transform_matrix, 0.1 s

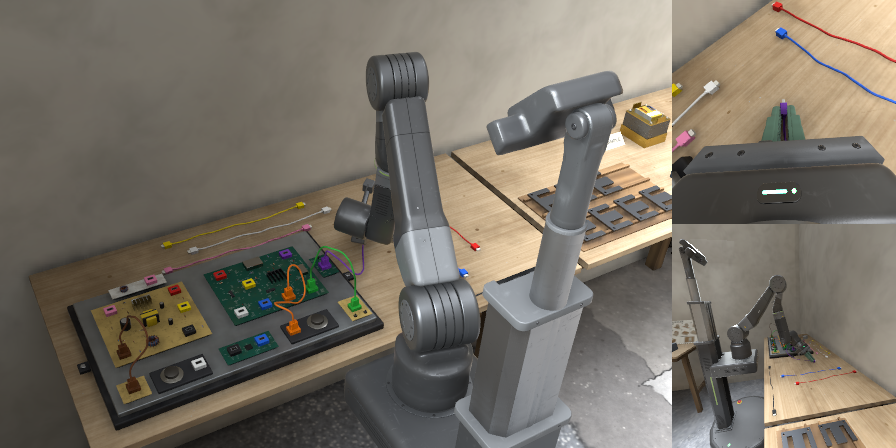R 557 -158 20, 53 -50 -68, -69 -73 0, 9. Base. Camera -741 671 1206, 69 -39 -61, -48 -88 2
matrix: 0.493 -0.689 0.532 0.557 -0.469 -0.725 -0.504 -0.158 0.733 -0.001 -0.681 0.020; gripper: 0.009
base: 0.000 0.000 0.000

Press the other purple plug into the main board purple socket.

matrix: 0.496 -0.689 0.529 0.557 -0.463 -0.725 -0.510 -0.156 0.734 0.008 -0.679 0.047; gripper: 0.000
